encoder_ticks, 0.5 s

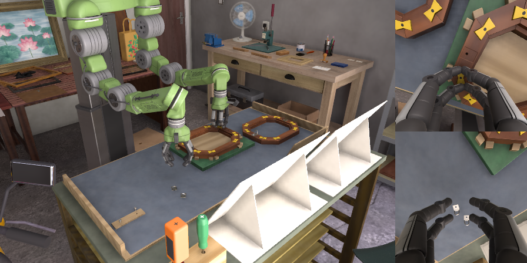R joints 10 5 63 43 124 142 83, 554 -285 984, 0 0 -100, 86 52 0, 32, tips 19 -24 147, 18 23 146, -18 24 146, -18 -24 147. L joints -8 -11 70 47 132 132 -126, 515 132 943, 2 -1 -100, 7 -100 1, 0, tips 19 5 146, 18 -6 146, -18 1 143, -18 12 145. Torso joints 777. Base. Camera 1143 -1113 1633, -46 76 -46, 86 51 -2
2164,2104,2760,2533,3460,3667,2992,32,19,-24,147,18,23,146,-18,24,146,-18,-24,147,1954,1924,2847,2580,3547,3553,613,0,19,5,146,18,-6,146,-18,1,143,-18,12,145,777,0,0,2048

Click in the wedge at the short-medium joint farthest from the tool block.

2163,2108,2760,2529,3459,3669,2992,32,19,-24,147,18,24,146,-18,24,146,-18,-24,146,1953,1933,2836,2566,3545,3551,614,0,19,-22,129,18,31,119,-18,31,121,-18,-27,121,776,0,0,2048
